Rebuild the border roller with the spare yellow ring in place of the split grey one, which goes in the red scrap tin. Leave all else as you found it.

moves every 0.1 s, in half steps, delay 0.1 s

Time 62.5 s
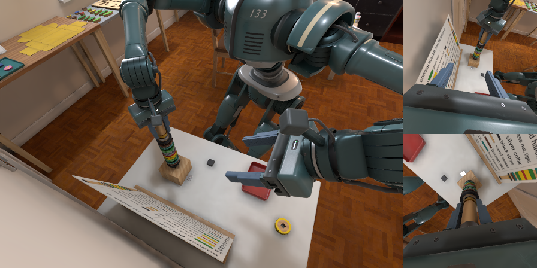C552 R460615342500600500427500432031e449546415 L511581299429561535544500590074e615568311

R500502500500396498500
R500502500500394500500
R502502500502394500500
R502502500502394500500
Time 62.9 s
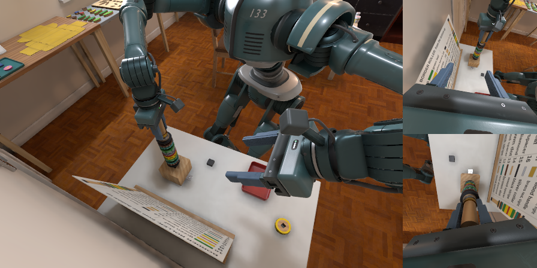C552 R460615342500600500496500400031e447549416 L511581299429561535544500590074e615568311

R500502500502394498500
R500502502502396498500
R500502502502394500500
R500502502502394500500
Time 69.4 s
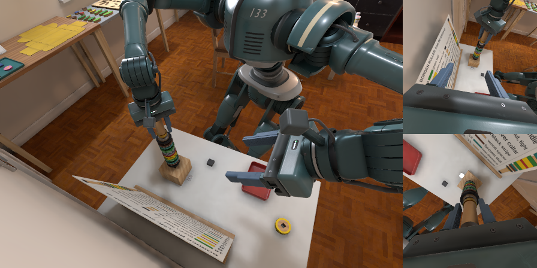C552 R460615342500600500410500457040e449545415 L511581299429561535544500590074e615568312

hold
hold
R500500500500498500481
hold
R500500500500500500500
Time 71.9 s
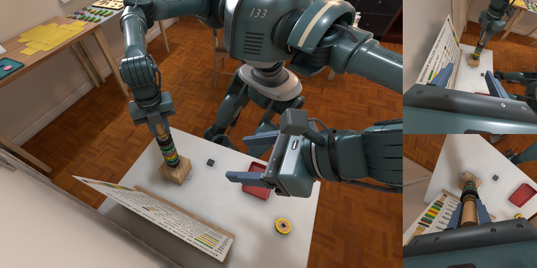C552 R460614342500600500591500542029e445556416 L511581299429561535544500590074e615568312

R500500502500394500500
R500500500502394500500
R500500500502396500500
R500500500502394500500
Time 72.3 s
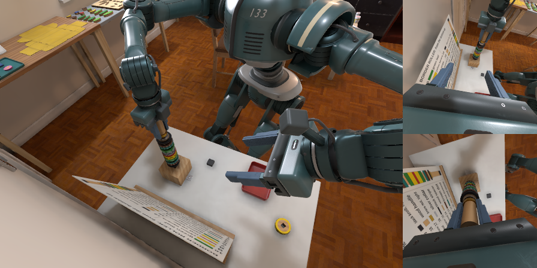C552 R460614342500600500535500594029e444558416 L511581299429561535544500590074e615568312

R500500502502394500500
R500500500502396500500
R500500500502396500500
R500500502502394500500
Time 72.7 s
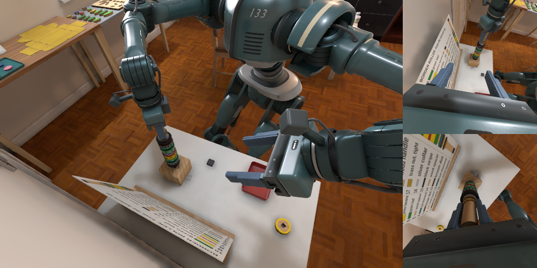C552 R460614342500600499459501591029e444559416 L511581299429561535544500590074e615568312

R500500502502394500500
R500500502502392500500
R500500500502396500500
R500500500502402500500
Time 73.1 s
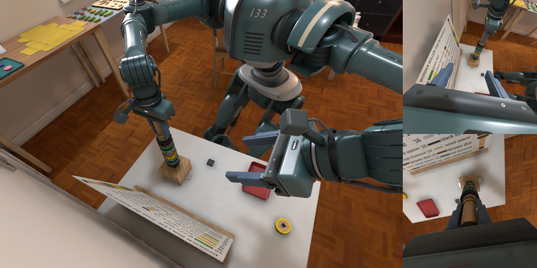C552 R460614342500600499407501536029e444561416 L511581299429561535544500590074e615568312

R500500500502436500500
hold
hold
hold
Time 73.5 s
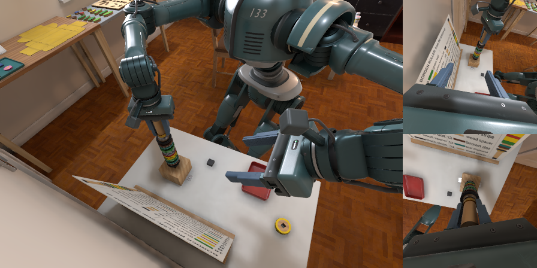C552 R460614342501600500400501499029e444561416 L511581299429561535544500590074e615568312

R500500502502500500514
R500500502502500500511
hold
hold
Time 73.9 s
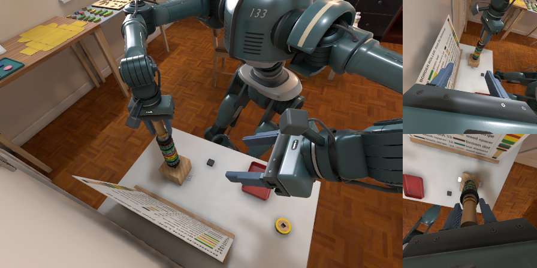C552 R460614342500600500400500499040e444561416 L511581299429561535544500590074e615568312

R500500500500524500500e502488498
R500500500500568502500
R500500500500600502500
R500500500500612500500
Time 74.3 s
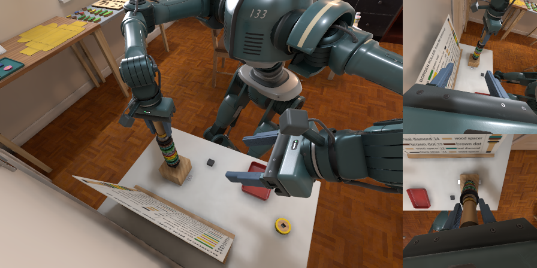C552 R460614342500600500405500531040e444560416 L511581299429561535544500590074e615568311

R500500500500614500500
R500500500500612500500
R500500500498612502500
R500500500498612502500
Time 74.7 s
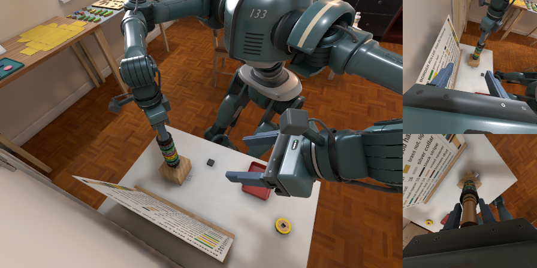C552 R460614342500600501459500591040e444559415 L511581299429561535544500590074e615568311

R500500500500612500500
R500500500500612500500
R500500500500612500500
R500500500500612500500
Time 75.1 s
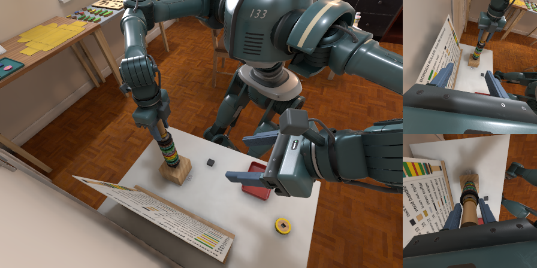C552 R460614342500600500540500592040e444557416 L511581299429561535544500590074e615568311

R500500500500610502500
R500500500500612502500
R500498500498612500500
R500498500498612500500
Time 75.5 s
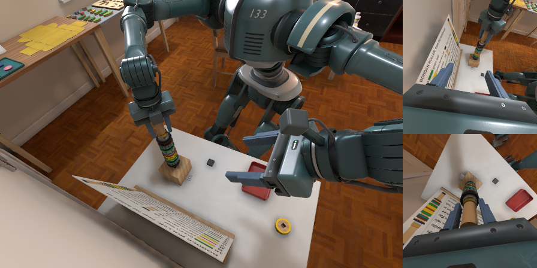C552 R460615342500600500594500534040e445556416 L511581299429561535544500590074e615568311

R500500500500614500500e504484499
R500502500500612500500
R500500498500612502500
R500500500500612502500
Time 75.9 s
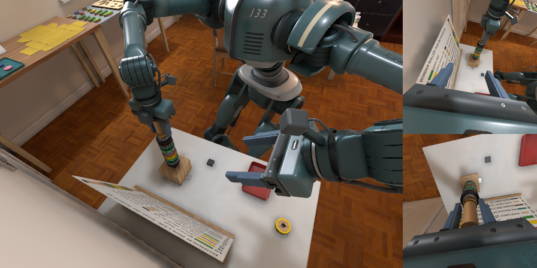C552 R460614342500600500588500453040e445553416 L511581299429561535544500590074e615568311

R500498500500612500500
R500500500500612500500
R500500500500612500500
R500500500500610500500
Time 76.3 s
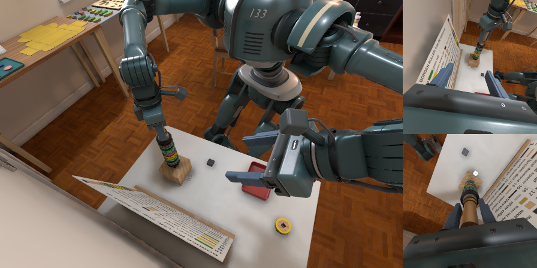C552 R460614342500600500525500403040e446551415 L511581299429561535544500590074e615568311

R500500500500612500500
R500500500500612502500
R500498500500614502500e511478498
R500500500500612500500
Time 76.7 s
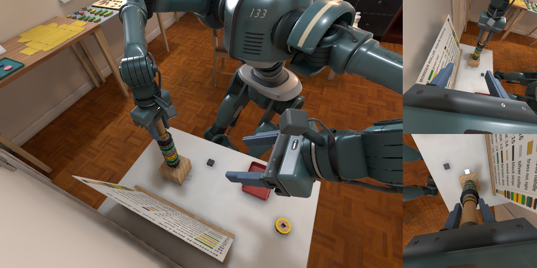C552 R460614342500600500446500416040e447548415 L511581299429561535544500590074e615568311

R500500500500588500500
R500500500500542500500
R500498500500510500500
hold
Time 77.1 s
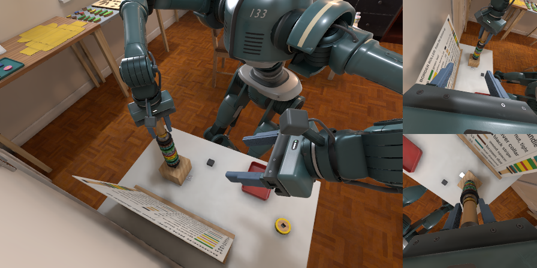C552 R460614342500600500412500453040e449545415 L511581299429561535544500590074e615568311

R500500500
R500500500500500500481
R500502500
hold
hold
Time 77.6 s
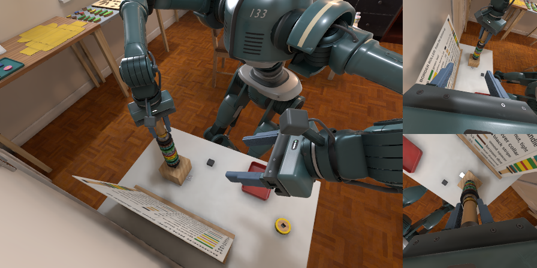C552 R460614342500600500412500453032e449545415 L511581299429561535544500590074e615568311

hold
hold
R500502500500476500500
R500502500500432500500
R500502500500398500500
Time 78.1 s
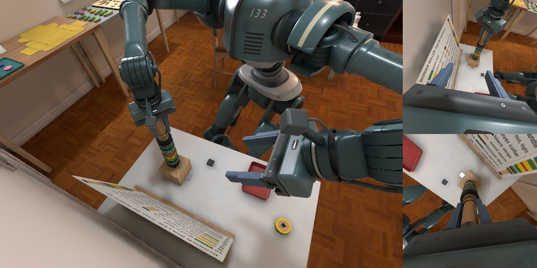C552 R460614342500600500415500447031e449545415 L511581299429561535544500590074e615568311

R500502500500388498500
R500502500500388498500
R500502500500388500500
R500502502500388500500
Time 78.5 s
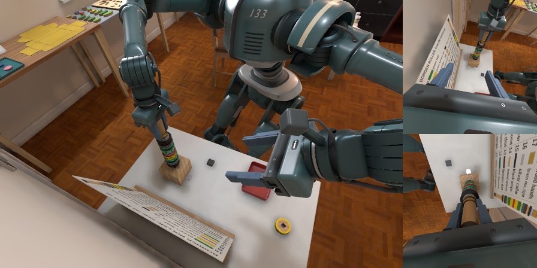C552 R460614342500600500476500403031e447549415 L511581299429561535544500590074e615568311

R500502502502386500500
R500502500502388500500
R500502500502388498500
R500502502502388498500
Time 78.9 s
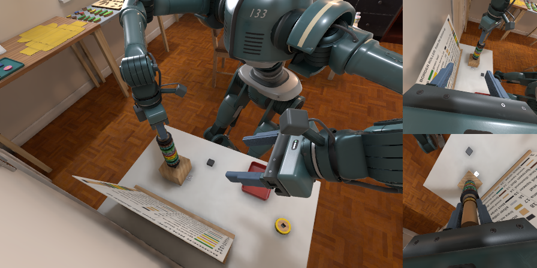C552 R460614342500600500556500417031e446552416 L511581299429561535544500590074e615568311

R500502502502386500500
R500502502502388500500
R500502500502388500500
R500502500500388500500
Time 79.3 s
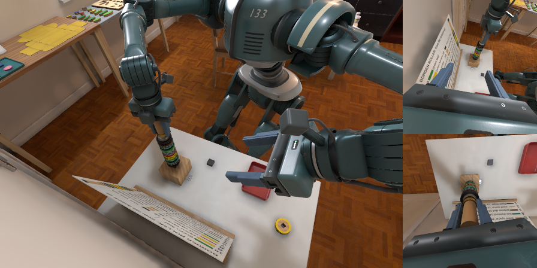C552 R460614342500600500599500485031e445555416 L511581299429561535544500590074e615568311

R500502500500386500500
R500502500500386500500
R500502500502388500500
R500502500502388500500
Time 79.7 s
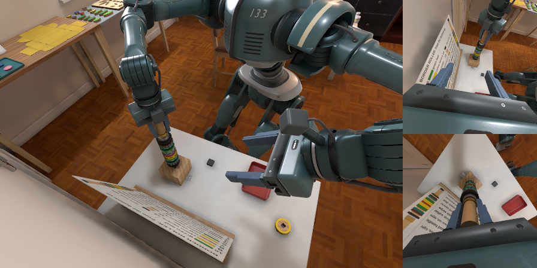C552 R460614342500600500578500563031e445557416 L511581299429561535544500590074e615568311

R500502500500388498500
R500502502500386498500
R500502502502388500500
R500502500502386500500e502498498
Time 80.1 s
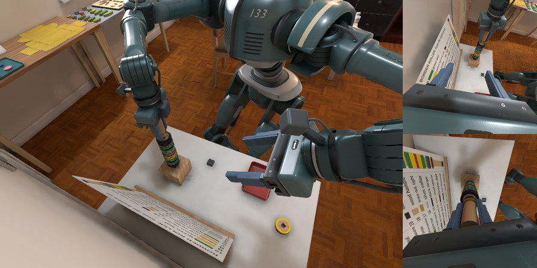C552 R460614342500600500507500600031e444559416 L511581299429561535544500590074e615568311

R500502500502388500500
R500502500502390498500
R500502502502386498500
R500502502502388500500
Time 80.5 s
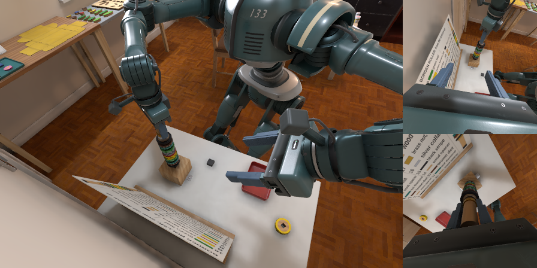C552 R460614342500600500431501572031e444559416 L511581299429561535544500590074e615568311

R500502500502386500500
R500502500502412500500
R500502500500456500500
hold
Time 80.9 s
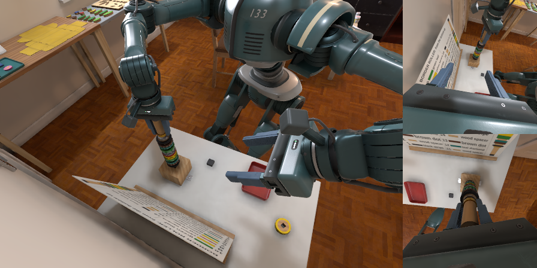C552 R460614342500600500400500505031e444560416 L511581299429561535544500590074e615568311

hold
R500502500500502500515
R500502500500502500509
hold
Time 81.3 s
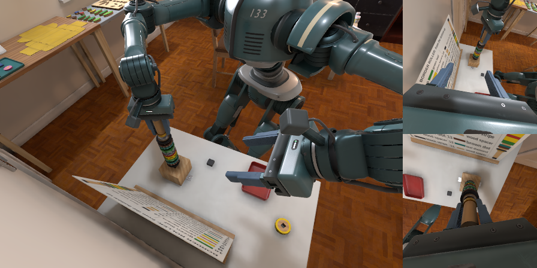C552 R460614342500600500400500499034e444561416 L511581299429561535544500590074e615568311

hold
R500500500500508500500
R500500500500542502500
R500498500500580502500
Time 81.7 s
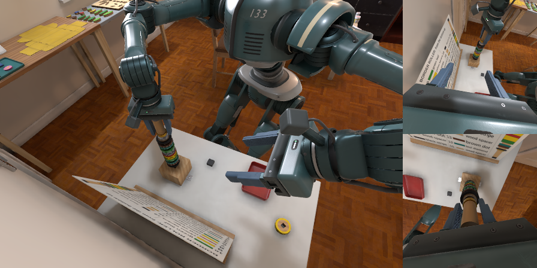C552 R460614342501600500400501501040e444561416 L511581299429561535544500590074e615568311

R500498500500598500500
R500500500500604500500
R500500500500604500500
R500500500500604500500
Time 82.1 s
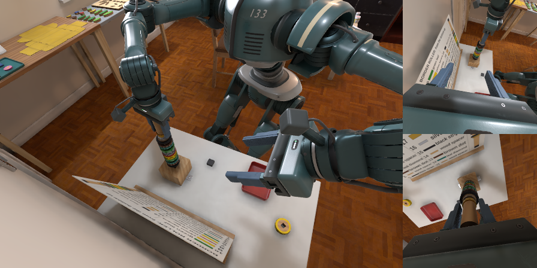C552 R460614342500600500422500562040e444560416 L511581299429561535544500590074e615568311

R500500500500604500500
R500500500500604502500
R500500500500604502500
R500500500498604500500e500490500
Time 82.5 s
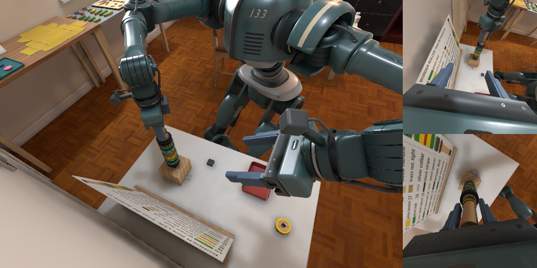C552 R460614342500600501487499599040e444559416 L511581299429561535544500590074e615568311

R500500500498604500500
R500500500500604500500
R500500500500602500500
R500500500500602502500
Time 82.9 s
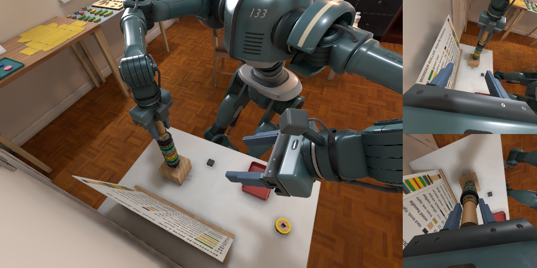C552 R460614342500600500560500580040e444557416 L511581299429561535544500590074e615568311

R500500500500604502500
R500500500500604500500
R500500500498604500500e502486500
R500500500498596500500
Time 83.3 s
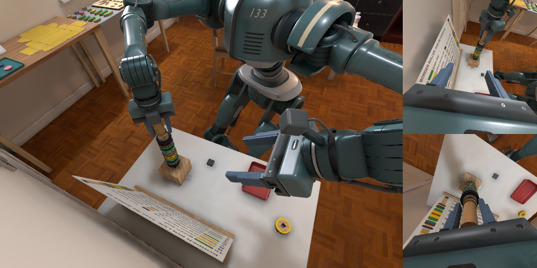C552 R460614342500600500599500517040e445556416 L511581299429561535544500590074e615568312

R500500500500560500500
R500500500500522500500
hold
hold
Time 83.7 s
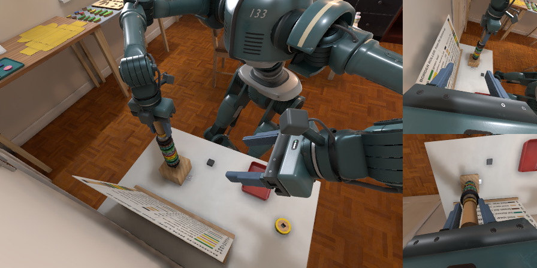C552 R460614342501600500596499471040e445554416 L511581299429561535544500590074e615568311

R500500500500500500481
hold
hold
hold
